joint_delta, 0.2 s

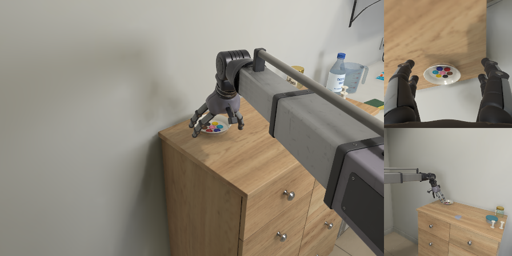R joints 51 151 142 1 -66 -91, 605 -673 934, 26 -30 -92, 77 64 1, 126, tips 18 -74 147, 18 74 147, -18 74 147, -18 -74 147. Torso joints 829. Camera 333 133 1424, 35 -79 -51, -92 -39 -2

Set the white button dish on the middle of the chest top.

R500499499501507500500 T490
